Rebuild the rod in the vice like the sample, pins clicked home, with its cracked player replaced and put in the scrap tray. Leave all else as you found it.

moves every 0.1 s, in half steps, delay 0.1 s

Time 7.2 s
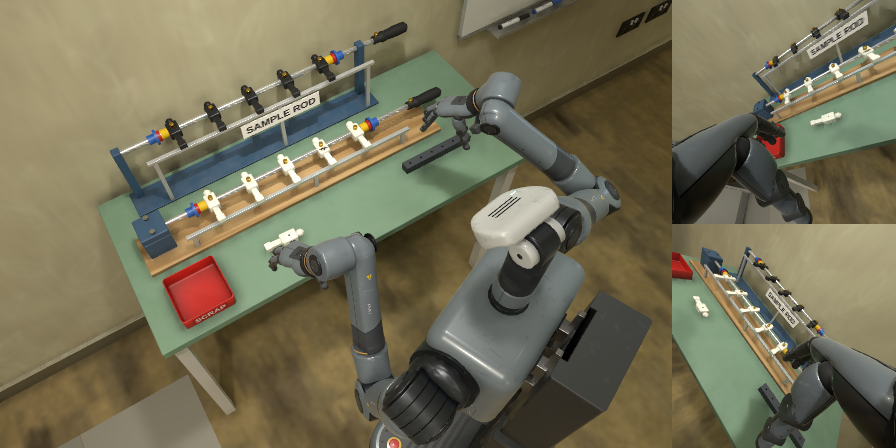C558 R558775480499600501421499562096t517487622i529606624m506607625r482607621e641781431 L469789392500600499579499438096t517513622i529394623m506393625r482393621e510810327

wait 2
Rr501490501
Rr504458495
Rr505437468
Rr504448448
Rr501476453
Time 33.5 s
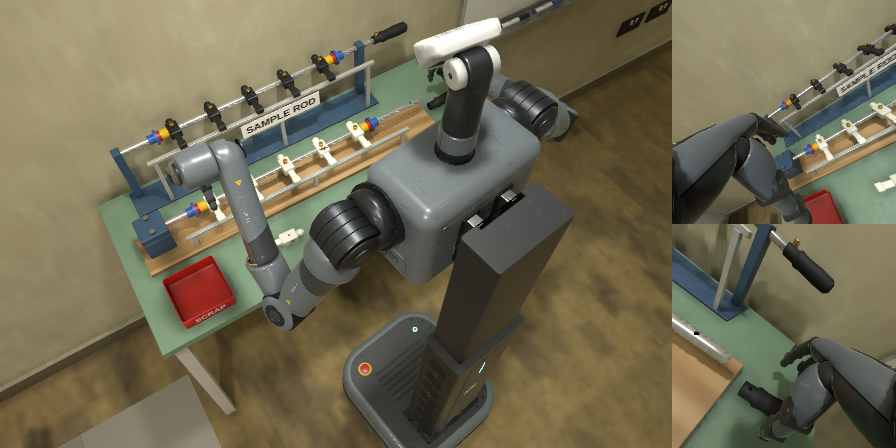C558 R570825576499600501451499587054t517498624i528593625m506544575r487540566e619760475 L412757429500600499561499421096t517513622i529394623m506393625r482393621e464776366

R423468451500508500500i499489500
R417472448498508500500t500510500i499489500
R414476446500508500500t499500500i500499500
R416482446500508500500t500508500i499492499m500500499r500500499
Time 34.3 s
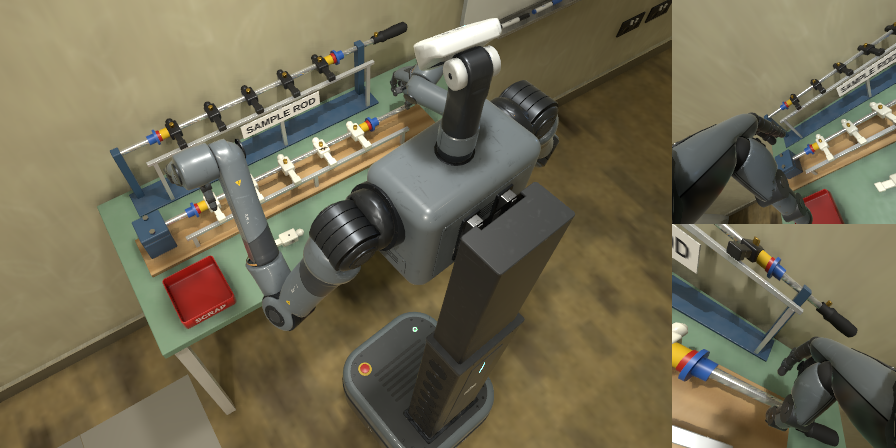C558 R535815554499600502463498593031t517513624i526576625m506544575r487540567e610771466 L412757429500600499561499421096t517513622i529394623m506393625r482393621e464776366

R419488448498508500500t500504500m500500499
R432490456500508500500t500510499i499489498m500500498r500500498
R449492466t500501500i500499500m500500499r500500499
R469496480500502500500i500502500
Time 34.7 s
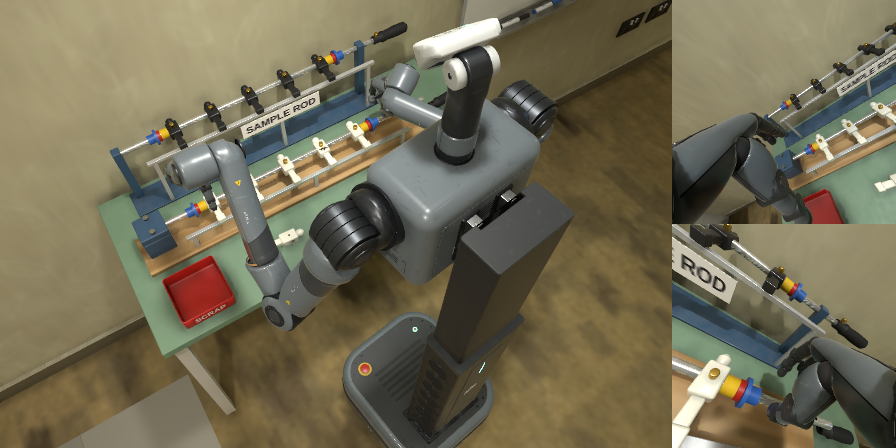C558 R519813543499600501468498595020t517520624i526570624m506544574r487540566e600775464 L412757429500600499561499421096t517513622i529394623m506393625r482393621e464776366

R487498492m500500501r500500501
hold
hold
hold
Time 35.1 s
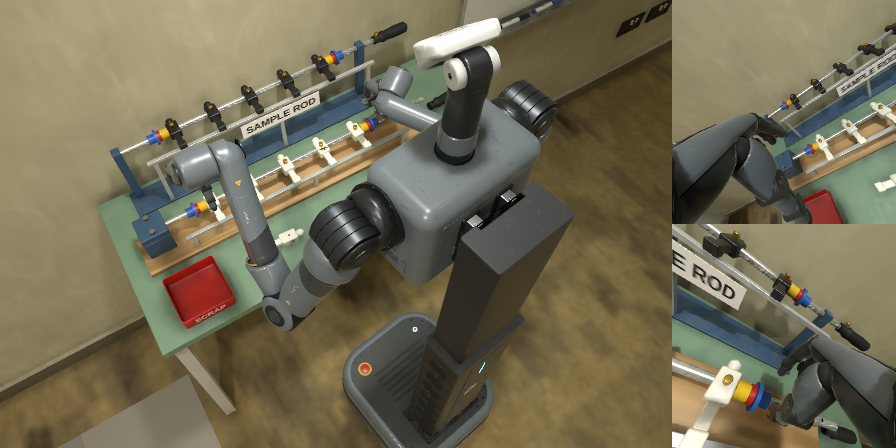C558 R517813542499600501469499595025t517518624i526575625m506544575r487540567e597776464 L412757429500600499561499421096t517513622i529394623m506393625r482393621e464776366

hold
R502516500
R502534500
R502544498
R502544498
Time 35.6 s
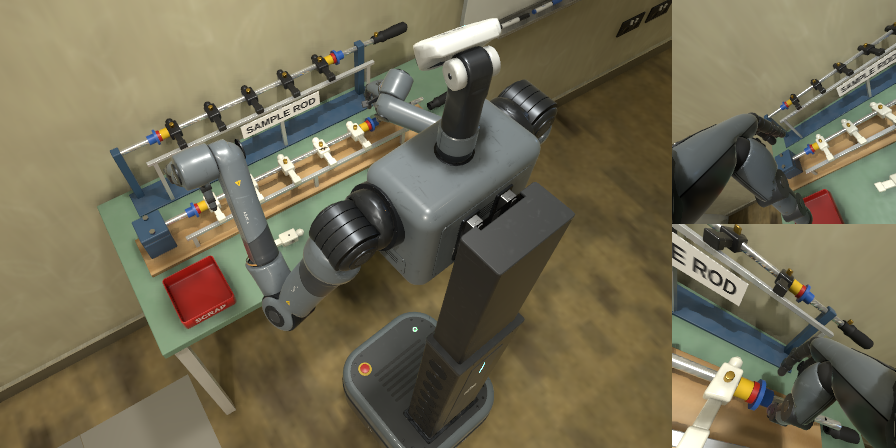C558 R517816542499600501469499595026t517518624i526575625m506544575r487540567e597776463 L412757429500600499561499421096t517513622i529394623m506393625r482393621e464776366

R502538498
R500532500t500505500i500498500
R500520500500502500500t500510500i499492500
R500508500t500514500i499488500
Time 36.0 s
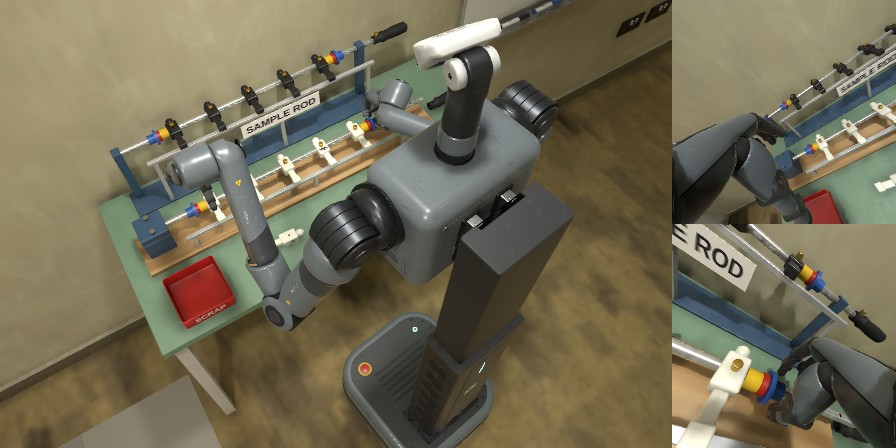C558 R517825541500600501469499595025t517518624i526575625m506544575r487540567e597777462 L412757429500600499561499421096t517513622i529394623m506393625r482393621e464776366

R500502500500500500500t500512500i499488500
Rt500502499i500498499
Rt501508497i499493497m500500498r500500498
Rt502517494i499485494m500500497r500500497
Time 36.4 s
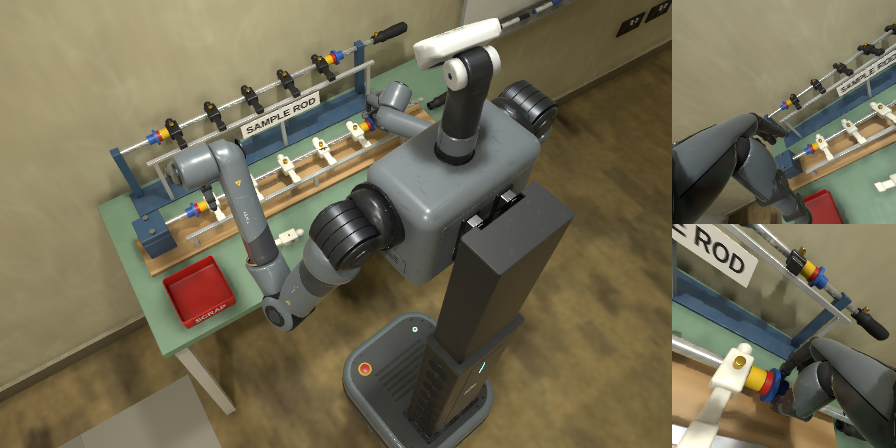C558 R517826541500600501469499595011t516528624i525566625m506544575r487540567e596777461 L412757429500600499561499421096t517513622i529394623m506393625r482393621e464776366

Rt503522492i499480492
Rt503521493m500500497r500500497
Rt504522493i499480493m500500497r500500497
Rm500500497
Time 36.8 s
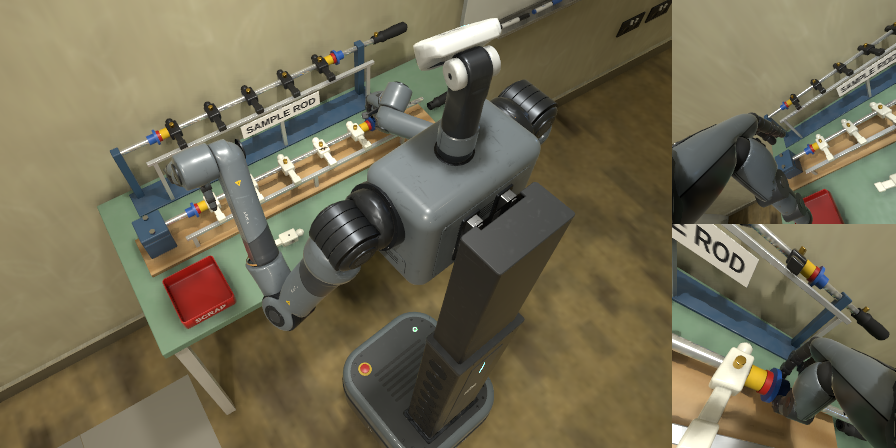C558 R517826541500600501469499595008t515529623i525564624m506544572r487540564e596777461 L412757429500600499561499421096t517513622i529394623m506393625r482393621e464776366

R504498503m500500497r500500497
R520498514498500502500m500500497
R542500525497500504500
R563500536497500504500m500500497r500501497
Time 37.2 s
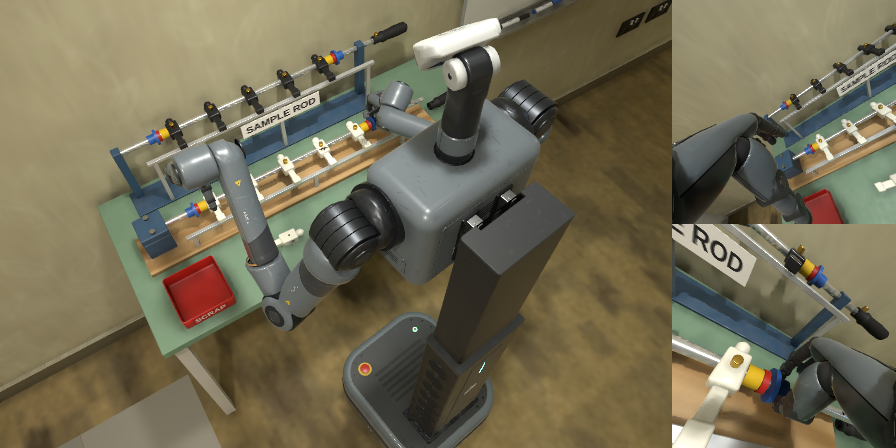C558 R519826542499600501470499595009t515529623i525564624m506544568r487540560e597777461 L412757429500600499561499421096t517513622i529394623m506393625r482393621e464776366

R578500544497500506500e550482512
R583500548495500507500
R583500548495500507500t505522493m500501498r500501499
R583500548497500508500
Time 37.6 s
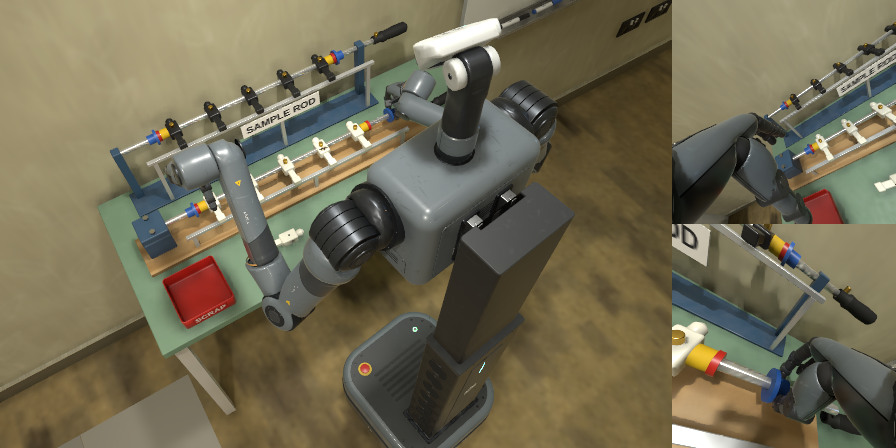C558 R534826551495600498469501595008t515530623i525564624m506544565r487541557e607774463 L412757429500600499561499421096t517513622i529394623m506393625r482393621e464776366

R581500548497500508500
R583500548495500507500
R583500548495500507500
R582502544497500506500
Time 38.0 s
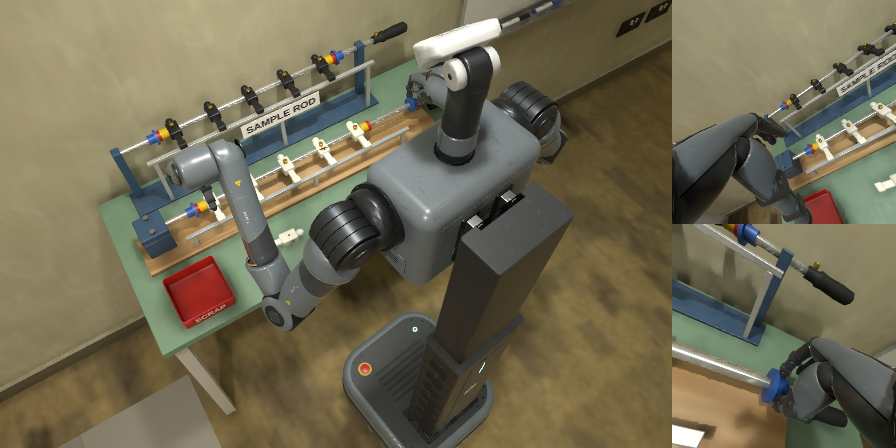C558 R551826561489599494469502595009t515530623i525565624m506545564r487542557e615769466 L412757429500600499561499421096t517513622i529394623m506393625r482393621e464776366

R585504537497500506500
R598512522495500507500
R606522509495500509500t506521493i498479492r500501500
R611532500494502513500
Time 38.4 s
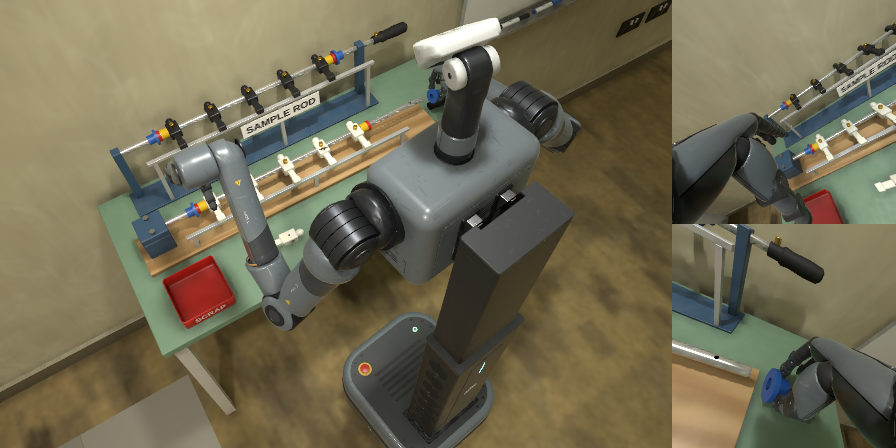C558 R570827569484598491469503595008t515530623i525565625m506545564r487542557e622762469 L412757429500600499561499421096t517513622i529394623m506393625r482393621e464776366

R609536500490502515500
R599540499488500518500
R585540501488500520500
R553540501492500515500
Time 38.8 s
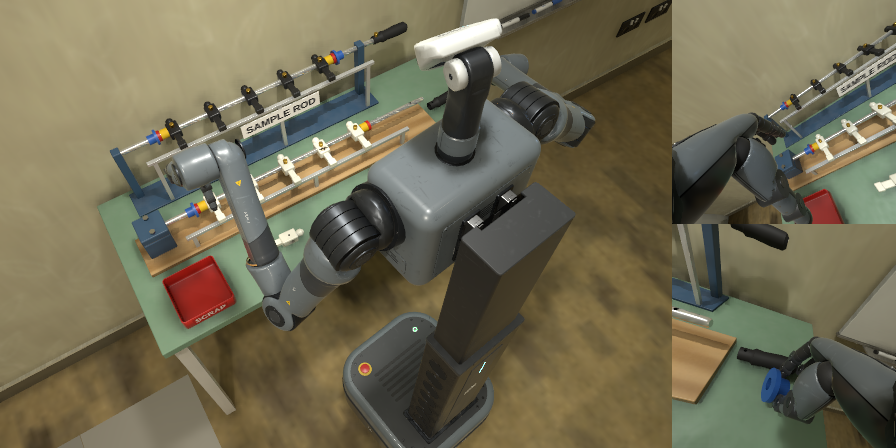C558 R593835569473595485469506595008t515530623i525565625m506545564r486543557e627758470 L412757429500600499561500421096t517513622i529394623m506393625r482393621e464776366

R522538499495500509500
R506530499
R500520498
R500512498
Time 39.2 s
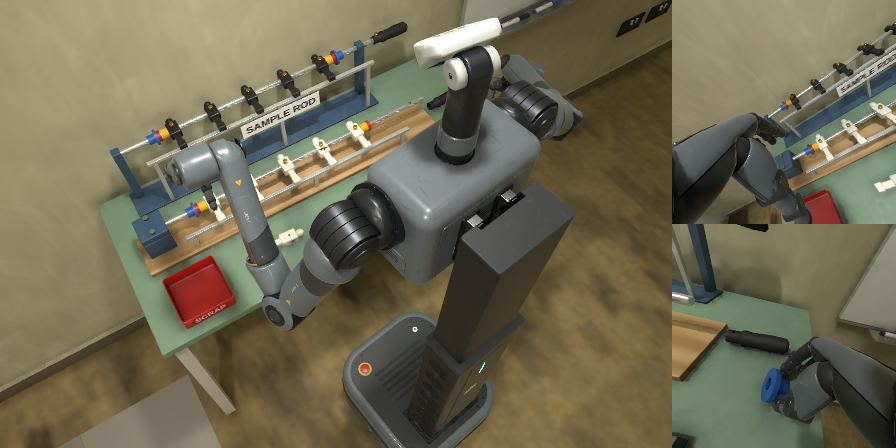C558 R599843569465592481468507594008t515530623i525565625m506545564r486543557e621759476 L412757429500600499561499421096t517513622i529394623m506393625r482393621e464776366

Rt507521493
hold
hold
R500502502500500500500
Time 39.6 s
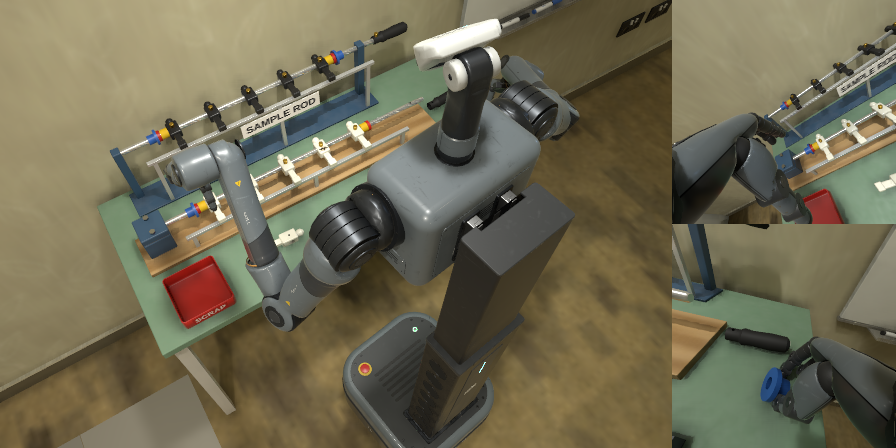C558 R599843569465592481468507595009t516530623i525565625m506545564r486543557e620759476 L412757428500600499561500421096t517513622i529394623m506393625r482393621e464776366

hold
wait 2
R500500500
hold
hold
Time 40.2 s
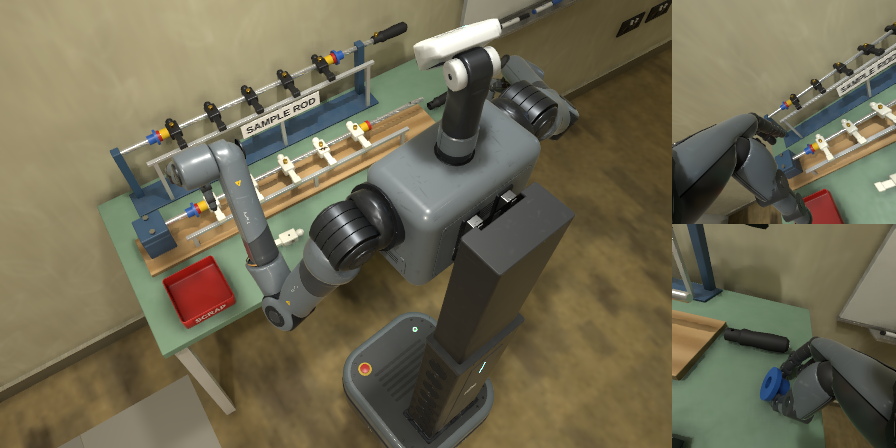C558 R600843569465592481468507595009t517530623i525565625m506545564r486543557e620759477 L412757429500600499561499421096t517513622i529394623m506393625r482393621e464776366

hold
Rt504520493i498480492
Rt502510498i499490497
Rt500499500i500500501
Ri500501500
Rt500499500i500501500
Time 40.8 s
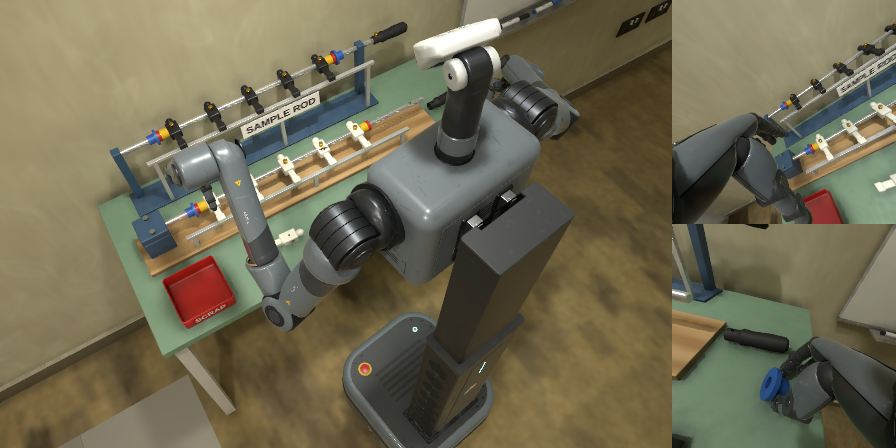C558 R600843569465592481468507595011t517528623i525566625m506545564r486543557e620759476 L412757429500600499561499421096t517513622i529394623m506393625r482393621e463776366

Rt500498500i500502499
Rt500497500i500503500
Rt501492500i501506500m500499505r500498504
Rt500494500i500504500m500498507r500498506
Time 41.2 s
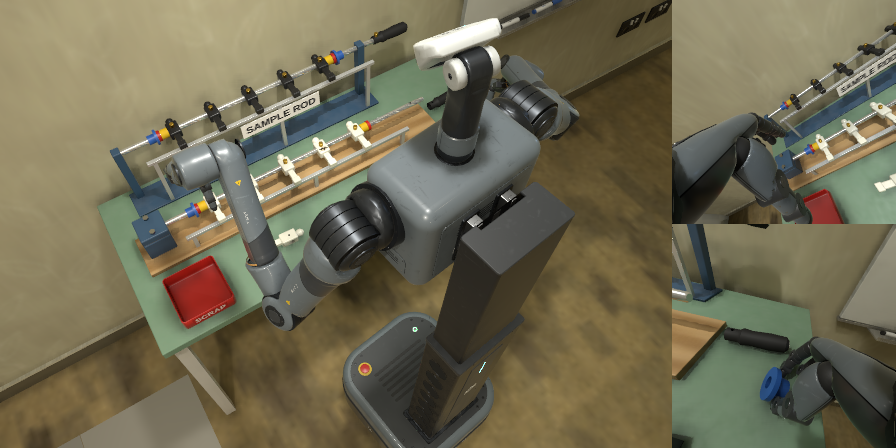C558 R600844569465592481468507595015t517526623i526569625m506545564r486543557e620759476 L412757429500600499561499421096t517513622i529394623m506393625r482393621e464776366

Rm500498507r500498507
Rm500500506r500499505
R500486500m500501504r500500504
R500466498500500498500m500501503
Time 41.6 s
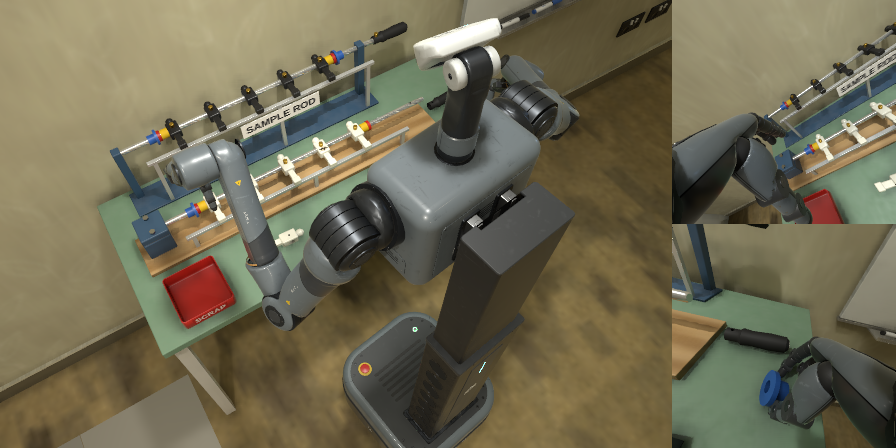C558 R599843569465592481468507595021t517521623i526572625m506543572r487540564e620759476 L412757429500600499561499421096t517513622i529394623m506393625r482393621e463776366

R499450496t500496500i500504500r500500502
R495442495m500500501
R479448491500500498500
R454464484501500496500
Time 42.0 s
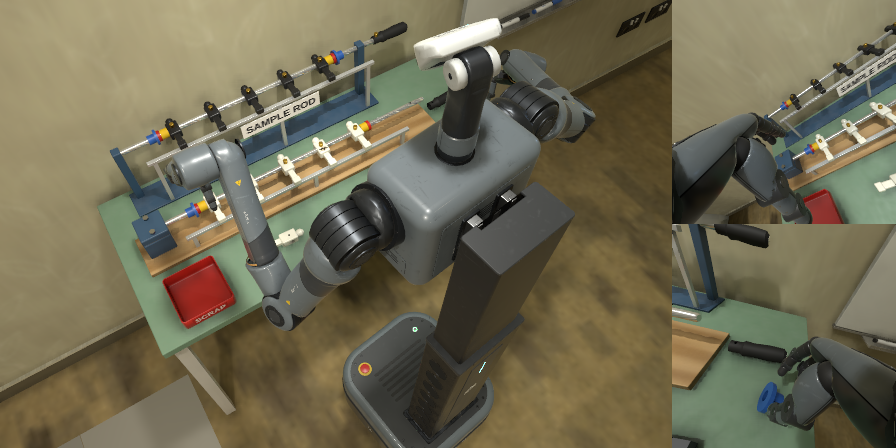C558 R599832569467592481468507595026t517517623i526575625m506544574r487540567e627756472 L412757429500600499561499421096t517513622i529394623m506393625r482393621e463776366

R428474477505500493500
R409478469507498491500
R399478465507498491500
R396480463507500489500
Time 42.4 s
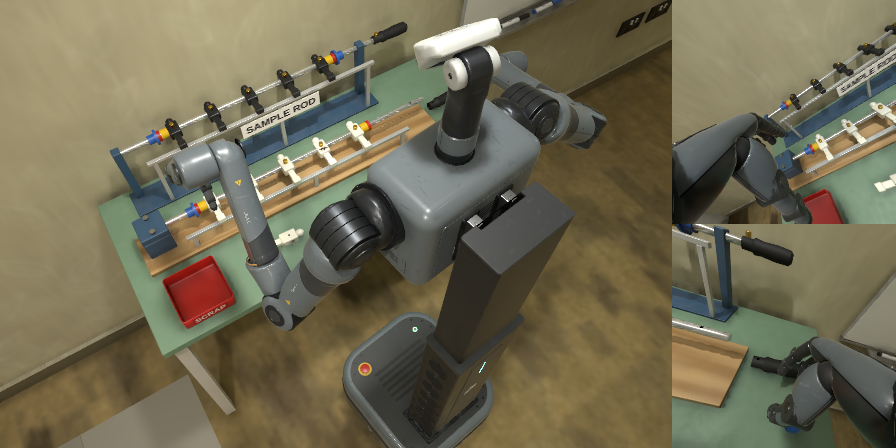C558 R583827563473595485468506595027t517517623i526576625m506544575r487540567e632756466 L412757429500600499561499421096t517513622i529394623m506393625r482393621e463776366

R396480463507500489500
R397480465507500489500
R397480465507500489500
R397478465507500489500
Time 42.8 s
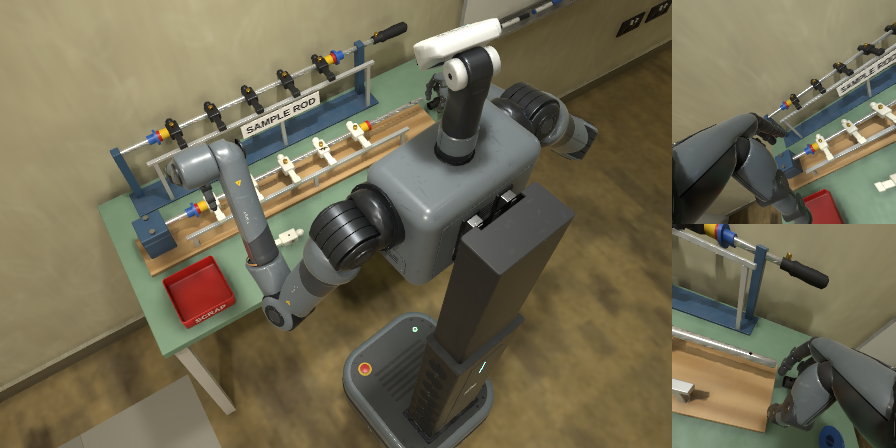C558 R561823555481598490469504595027t517517623i526576625m506544575r487540567e628762462 L412757429500600499561499421096t517513622i529394623m506393625r482393621e463776366

R401480464507500489500
R397480465507498489500
R397480465507498489500
R399480465507500489500
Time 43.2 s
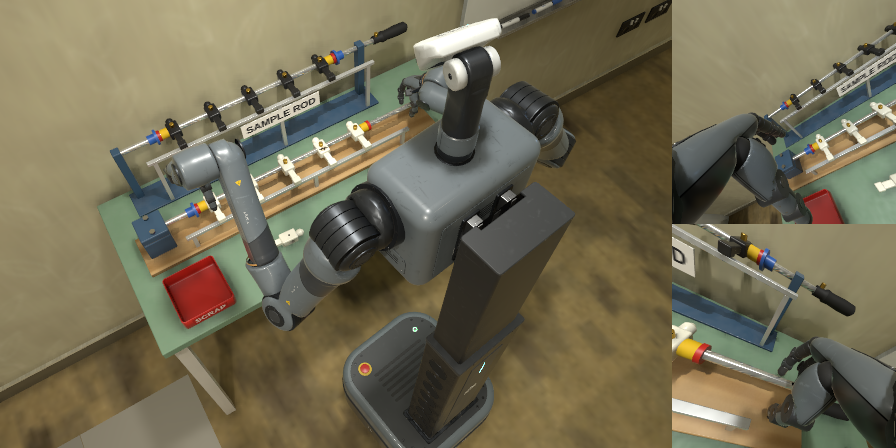C558 R539818548489599494469502595027t517517623i526576625m506544575r487540567e618769462 L412757429500600499561499421096t517513622i529394623m506393625r482393621e463776366

R399478465507500489500
R403480464507500489500e434514523
R418484470505500491500
R439488478503500494500
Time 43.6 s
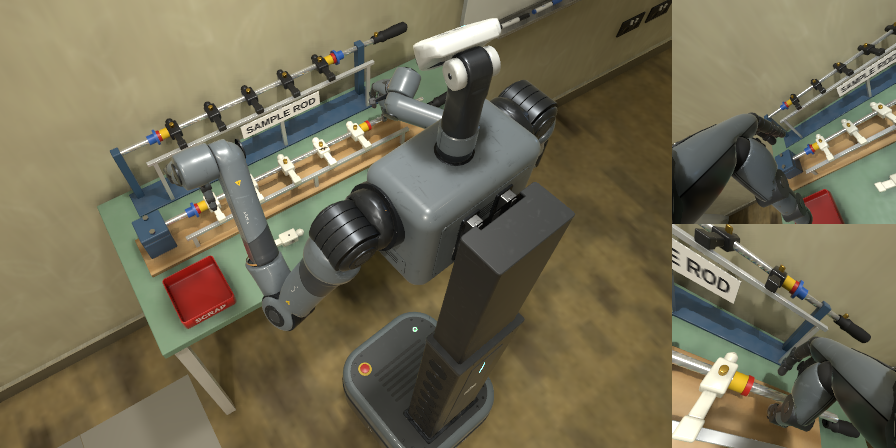C558 R518814540497600499470500595027t517517623i526576625m506544575r487540567e604773466 L412757429500600499561499421096t517513622i529394623m506393625r482393621e463776366

R464492486501498496500
hold
R500500500500500500500
hold
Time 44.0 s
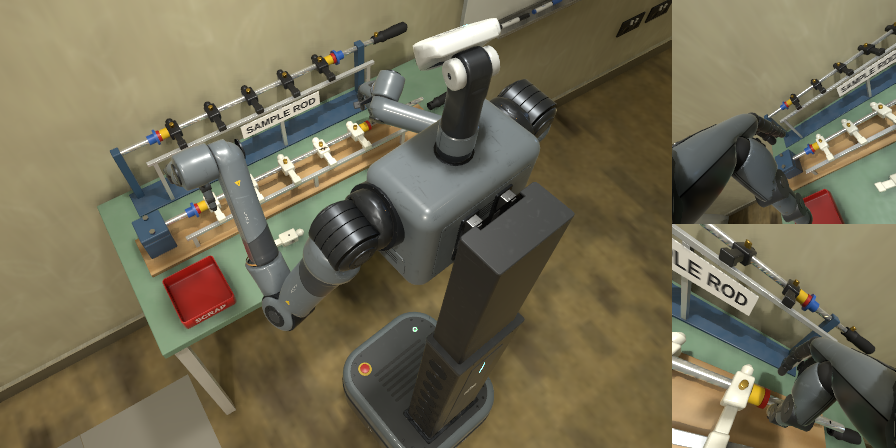C558 R512812538500600501469499595027t517517623i526576625m506544575r487540567e597774468 L412757429500600499561499421096t517513622i529394623m506393625r482393621e464776366

hold
hold
R502518500
R502534500
R502544500
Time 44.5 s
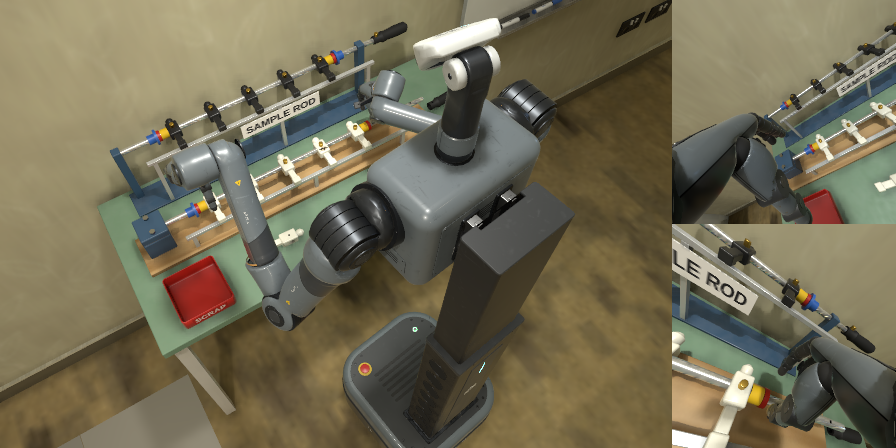C558 R512814538500600501469499595027t517517623i526576625m506544575r487540567e597774468 L412757429500600499561499421096t517513622i529394623m506393625r482393621e464776366

R500542500
R500538498
R500530500t500504500i500498500
R500520500t500509500i499492500
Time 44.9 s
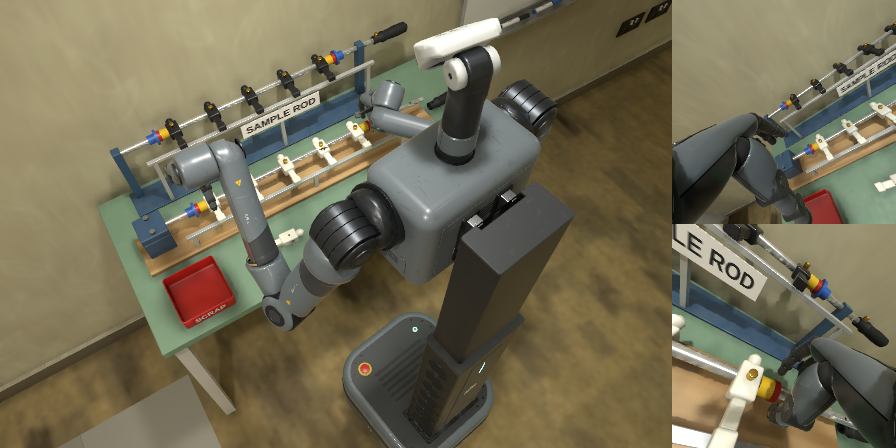C558 R512823538500600500469500595027t517517623i526576625m506544575r487540567e597775466 L412757429500600499561499421096t517513622i529394623m506393625r482393621e464776366

R500508500t500513500i499489500
R500502500t500511500i499489500
Rt500502500i500498500
Rt501505498i499494498m500500498r500500498
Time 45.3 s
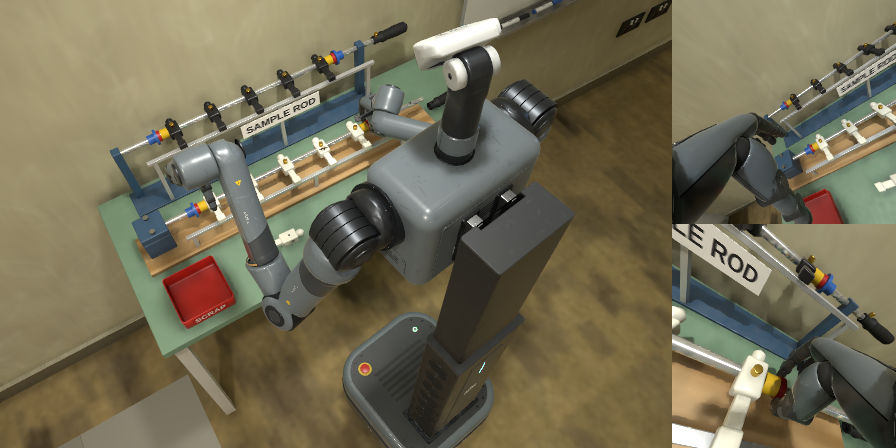C558 R512826538500600500469499595014t516526624i525568625m506544575r487540567e596776465 L412757429500600499561499421096t517513622i529394623m506393625r482393621e464776366

Rt502510497i499490496m500500497r500500497
Rt502512497i499489497
Rt502513497i499488497m500500497r500500497
Rt502513497m500500497r500500497
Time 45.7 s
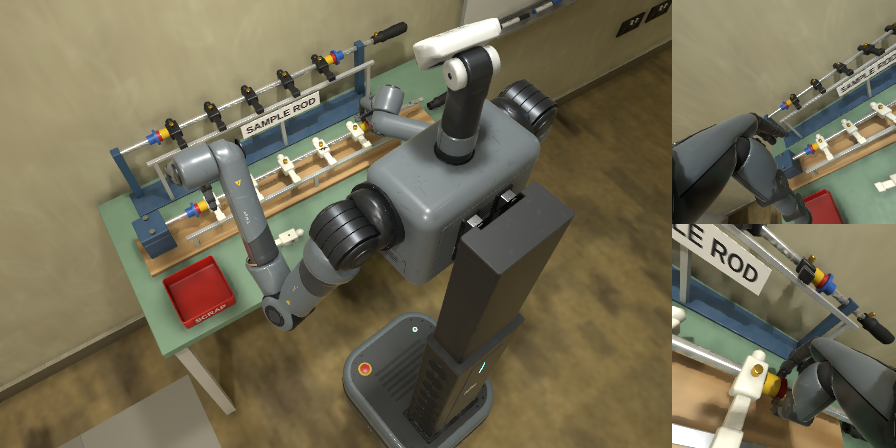C558 R512826538500600500469499595013t516526623i525567625m506544572r487540564e596776465 L412757429500600499561499421096t517513622i529394623m506393625r482393621e464776366

Rm500500497
R504500501m500500497r500500497
R520500512
R541500523m500500497r500500497
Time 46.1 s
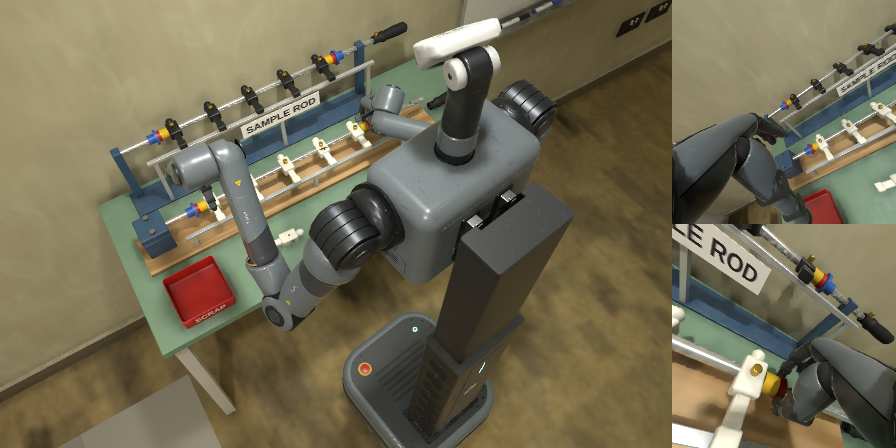C558 R513826539500600500469499595013t516526623i525567625m506544568r487540560e597776465 L412757429500600499561499421096t517513622i529394623m506393625r482393621e464776366

R561500534
R574502543m500500497r500501498e547482508
R581500546e550478510
R583500546e547478508
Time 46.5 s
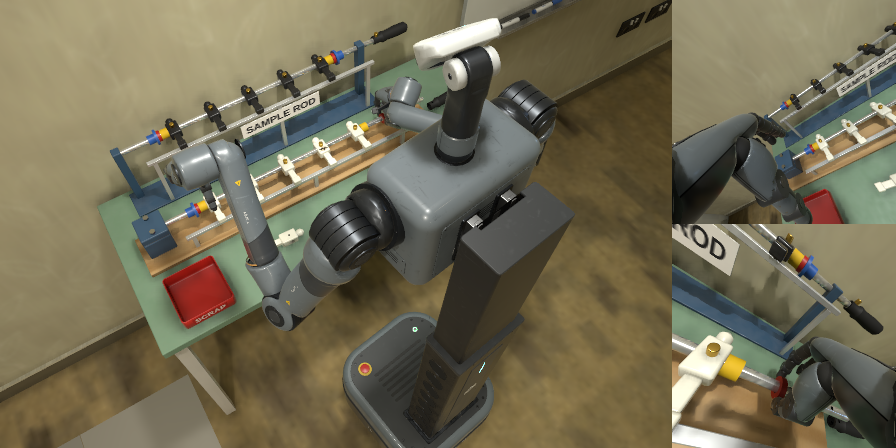C558 R526826547500600501469499595013t516526623i525567625m506544565r487541558e604773466 L412757429500600499561499421096t517513622i529394623m506393625r482393621e464776366

R581500546m500501499r500501499e543480507
R581502546e539478509
R581500546e537476509
R583500546e534474510
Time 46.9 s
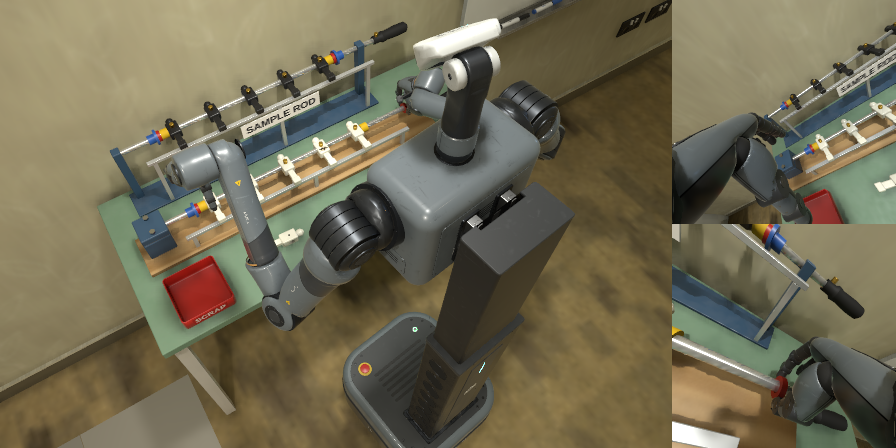C558 R543825557499600501469499595013t516527623i525567625m506545564r487542557e613769468 L412757429500600499561499421096t517513622i529394623m506393625r482393621e463776366

R580502544e532476510
R582504540e531474508
R589510521
R597514500
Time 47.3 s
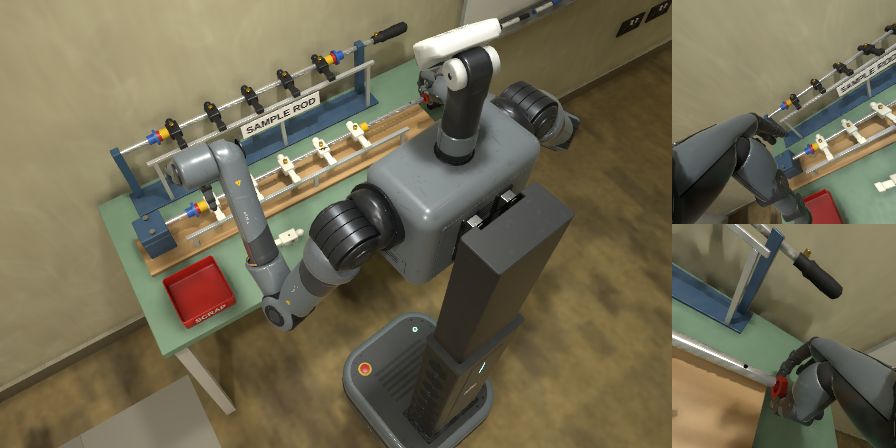C558 R561826566500600500469499595013t516527623i525567625m506545564r487542557e621763470 L412757429500600499561499421096t517513622i529394623m506393625r482393621e463776366

R601518485
R600522479
R580534482
R555542489t504512497i499487496r500501500
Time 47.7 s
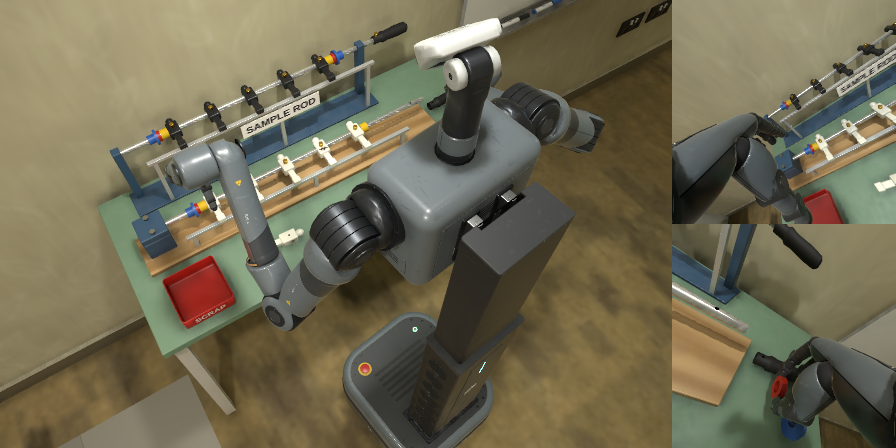C558 R582831563500600501469499595013t516527623i525567625m506545564r487542557e631758464 L412757429500600499561499421096t517513622i529394623m506393625r482393621e464776366

R528550494
R508552497
R498540498
R498524500
